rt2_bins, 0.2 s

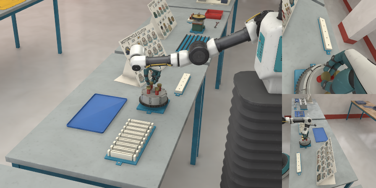R 534 -347 131, 0 0 -100, -76 -65 0, 18, tips 16 30 125, 24 64 125, 6 63 126, -10 43 56, -22 42 51. Base. Camera 482 1543 1054, 5 -88 -47, -100 -6 1

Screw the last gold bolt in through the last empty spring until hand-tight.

0 128 128 128 128 128 155 195 128 125 129 128 132 128 128 131 128 128 128 128 128 128 128 128 128 128
